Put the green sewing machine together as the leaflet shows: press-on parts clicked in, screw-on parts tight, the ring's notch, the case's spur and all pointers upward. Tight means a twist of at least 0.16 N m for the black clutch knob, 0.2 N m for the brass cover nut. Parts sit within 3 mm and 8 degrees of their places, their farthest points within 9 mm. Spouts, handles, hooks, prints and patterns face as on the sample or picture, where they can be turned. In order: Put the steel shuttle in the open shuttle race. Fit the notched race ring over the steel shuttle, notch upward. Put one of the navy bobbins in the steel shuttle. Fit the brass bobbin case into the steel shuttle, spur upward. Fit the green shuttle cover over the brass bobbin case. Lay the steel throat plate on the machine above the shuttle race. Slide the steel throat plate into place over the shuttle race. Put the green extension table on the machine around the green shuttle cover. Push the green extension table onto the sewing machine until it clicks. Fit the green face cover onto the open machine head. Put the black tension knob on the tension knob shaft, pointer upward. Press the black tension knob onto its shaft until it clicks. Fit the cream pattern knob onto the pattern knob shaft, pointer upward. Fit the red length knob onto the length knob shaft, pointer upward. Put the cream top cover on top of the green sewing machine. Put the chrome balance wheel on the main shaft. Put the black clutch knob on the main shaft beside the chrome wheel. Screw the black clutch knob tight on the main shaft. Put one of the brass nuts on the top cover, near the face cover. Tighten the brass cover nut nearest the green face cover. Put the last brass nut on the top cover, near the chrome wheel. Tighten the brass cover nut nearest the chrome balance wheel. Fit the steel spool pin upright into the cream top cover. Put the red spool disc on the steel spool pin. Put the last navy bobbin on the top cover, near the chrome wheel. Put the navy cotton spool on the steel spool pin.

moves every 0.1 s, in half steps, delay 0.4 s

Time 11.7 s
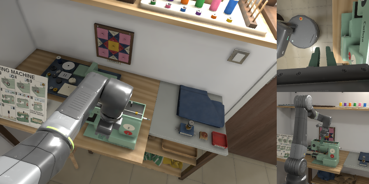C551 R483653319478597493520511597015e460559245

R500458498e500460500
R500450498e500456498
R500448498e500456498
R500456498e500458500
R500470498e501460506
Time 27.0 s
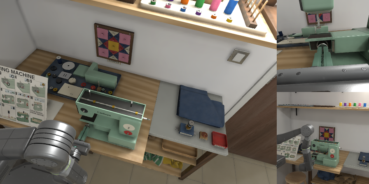C551 R456710354523500597597500477003e454616294

R500502510485502504500
R500500510487500503500
R501500512491500502500
R501498512496500501500
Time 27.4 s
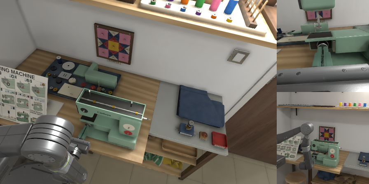C551 R457710356524507597597500476003e453613295

R500498510
R499498508
R499498506
R500496503
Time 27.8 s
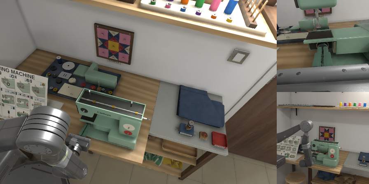C551 R457710359524516596597500476003e451607299

hold
R498496501
R500498503504500499500
R498498504510500497500
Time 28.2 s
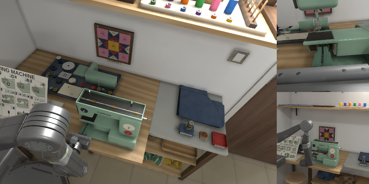C551 R457710360524516596597500476003e451606300

R499500506515500496500
R499500506515500496500
R501500507513500497500
R501502507512500496500
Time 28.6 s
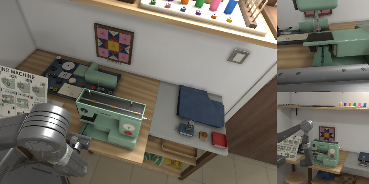C551 R457710360524512596597500476003e452608300

R501502507508500497500
R501500507
R499500506
R498500504
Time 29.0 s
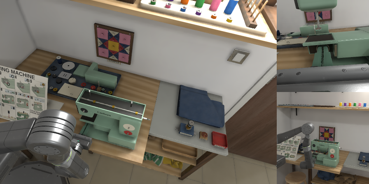C551 R458710361524503597597500476003e454614301

R499500506
hold
R499500506
hold
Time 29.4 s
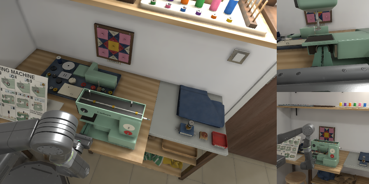C551 R458710362524500597597500476003e455616302

hold
R500500503
R498500501500500500510
R497500500
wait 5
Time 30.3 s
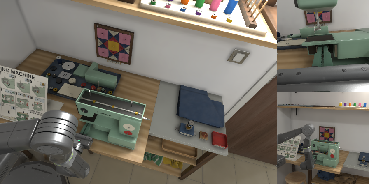C551 R458710362524500597597500476005e455616302

R498498497
R497498492
R497498492
R495500494
R492498499
